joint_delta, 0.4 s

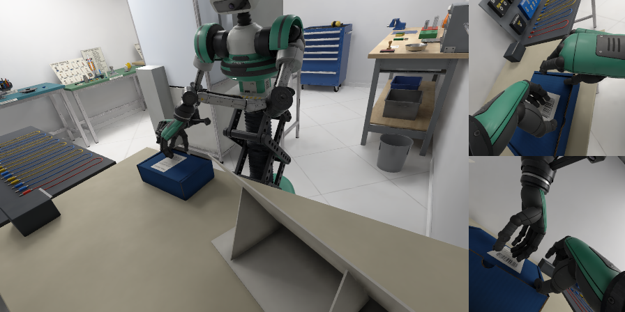R joints 11 29 -40 110 -60 -42 84, 549 -104 913, 81 3 -58, 58 2 81, 33, tips 18 11 123, 15 76 125, 7 43 74, -10 40 66, -22 39 59. L joints 53 11 -45 82 41 -78 -1, 551 -22 901, -8 7 -99, -70 71 11, 42, tips 15 -19 124, 21 -77 125, 4 -75 125, -12 -76 122, -27 -77 110. Torso joints 281. Base. Camera 1079 641 1333, -69 -52 -51, -55 83 -11

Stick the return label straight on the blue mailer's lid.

R509514510555571477430517t499486500i500501500m500500500r500500499l501500500 L512545536555540447487525t500513500i500488500m500487500r500487500l500489500 B500500500
